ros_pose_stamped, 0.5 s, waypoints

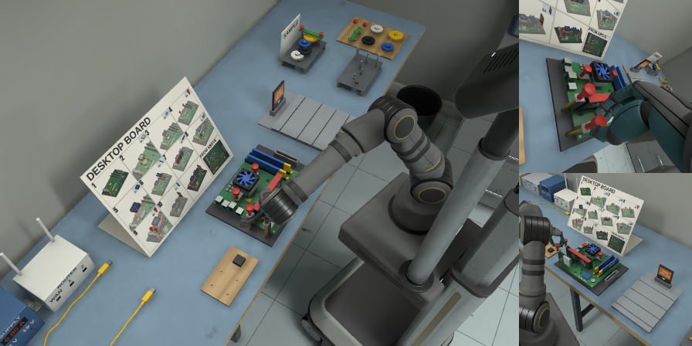R 296 356 125, -1 2 -100, 81 -58 -2, 14, tips 12 24 105, 21 50 105, 5 51 105. Base. Camera -177 807 1157, 45 -41 -79, -67 -74 0
pose: {position: {x: 0.2956, y: 0.3560, z: 0.1246}, orientation: {x: -0.889, y: -0.458, z: 0.003, w: 0.010}}
gripper: {position: 0.0139}
thumb: {thumb_x: 0.0118, thumb_y: 0.0238, thumb_z: 0.1047}
index: {index_x: 0.0205, index_y: 0.0497, index_z: 0.1055}
middle: {middle_x: 0.0051, middle_y: 0.0509, middle_z: 0.1047}
base: {forward: 0.0000, left: 0.0000, turn_left: 0.000}

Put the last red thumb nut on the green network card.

pose: {position: {x: 0.2953, y: 0.3554, z: 0.1250}, orientation: {x: -0.995, y: -0.096, z: -0.001, w: -0.002}}
gripper: {position: 0.0000}
thumb: {thumb_x: 0.0149, thumb_y: 0.0358, thumb_z: 0.1017}
index: {index_x: 0.0185, index_y: 0.0428, index_z: 0.1035}
middle: {middle_x: 0.0050, middle_y: 0.0458, middle_z: 0.1028}
base: {forward: 0.0000, left: 0.0002, turn_left: 0.000}
